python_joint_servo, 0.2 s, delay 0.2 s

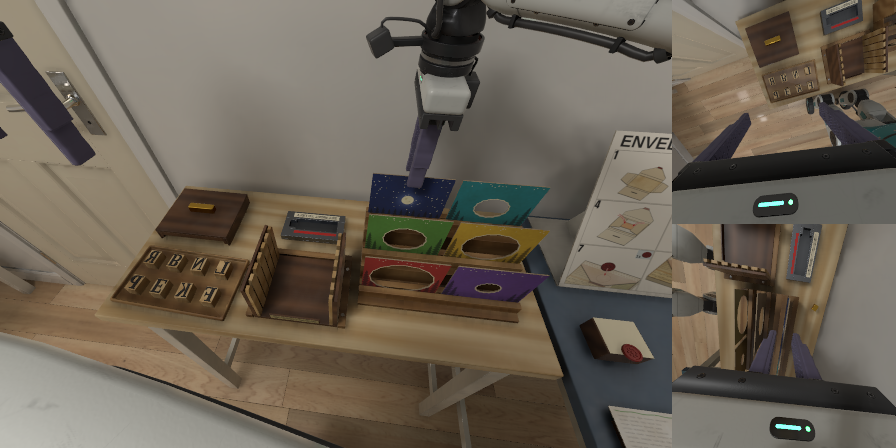R joints 109 1 -105 57 -67 88 -46, 543 3 217, 1 0 -100, 99 17 1, 30. L joints 11 110 15 107 -62 109 -158, 315 442 337, 0 0 -100, 0 -100 0, 128. Torso joints 355. Base. Camera 144 22 520, 62 19 -76, 29 -96 0
right.servo_j([1.896, 0.018, -1.825, 0.993, -1.171, 1.540, -0.809])
right.gripper.move(0.030)
left.servo_j([0.197, 1.917, 0.266, 1.860, -1.085, 1.895, -2.759])
left.gripper.move(0.128)
torso.move(0.355)
base.move(0.000, 0.000, 0.000)

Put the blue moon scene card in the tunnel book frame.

right.servo_j([1.869, 0.026, -1.837, 1.018, -1.189, 1.505, -0.797])
